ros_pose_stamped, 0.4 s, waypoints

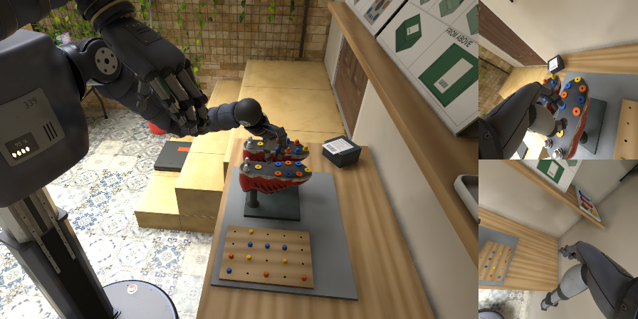R 438 55 613, 0 0 -100, 100 0 0, 96, tips 15 -12 123, 21 106 124, 4 106 125, -13 107 122, -28 104 102. L 472 466 258, -1 1 -100, -35 -94 0, 24, tips 15 -27 124, 24 -67 125, 7 -66 125, -10 -40 66, -22 -39 60. Base. Camera 718 -269 843, -35 71 -61, 89 45 0
right_pose: {position: {x: 0.4380, y: 0.0555, z: 0.6131}, orientation: {x: 0.707, y: 0.707, z: -0.001, w: 0.000}}
right_gripper: {position: 0.0960}
right_thumb: {thumb_x: 0.0149, thumb_y: -0.0120, thumb_z: 0.1231}
right_index: {index_x: 0.0211, index_y: 0.1056, index_z: 0.1242}
right_middle: {middle_x: 0.0039, middle_y: 0.1063, middle_z: 0.1253}
right_ring: {ring_x: -0.0126, ring_y: 0.1067, ring_z: 0.1216}
right_little: {little_x: -0.0282, little_y: 0.1044, little_z: 0.1022}
left_pose: {position: {x: 0.4722, y: 0.4663, z: 0.2580}, orientation: {x: -0.984, y: 0.176, z: 0.003, w: 0.002}}
left_gripper: {position: 0.0244}
left_thumb: {thumb_x: 0.0151, thumb_y: -0.0271, thumb_z: 0.1243}
left_index: {index_x: 0.0240, index_y: -0.0666, index_z: 0.1252}
left_middle: {middle_x: 0.0067, middle_y: -0.0664, middle_z: 0.1251}
left_ring: {ring_x: -0.0101, ring_y: -0.0402, ring_z: 0.0658}
left_little: {little_x: -0.0215, little_y: -0.0387, little_z: 0.0598}
base: {forward: 0.0000, left: 0.0000, turn_left: 0.000}

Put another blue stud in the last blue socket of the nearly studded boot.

right_pose: {position: {x: 0.4381, y: 0.0547, z: 0.6129}, orientation: {x: 0.707, y: 0.707, z: 0.000, w: 0.000}}
left_pose: {position: {x: 0.5111, y: 0.3601, z: 0.2029}, orientation: {x: -0.964, y: 0.264, z: 0.000, w: 0.002}}
left_gripper: {position: 0.0247}
left_thumb: {thumb_x: 0.0154, thumb_y: -0.0273, thumb_z: 0.1243}
left_index: {index_x: 0.0240, index_y: -0.0665, index_z: 0.1251}
left_ring: {ring_x: -0.0102, ring_y: -0.0402, ring_z: 0.0653}
left_little: {little_x: -0.0212, little_y: -0.0388, little_z: 0.0599}
base: {forward: -0.0001, left: 0.0001, turn_left: 0.000}
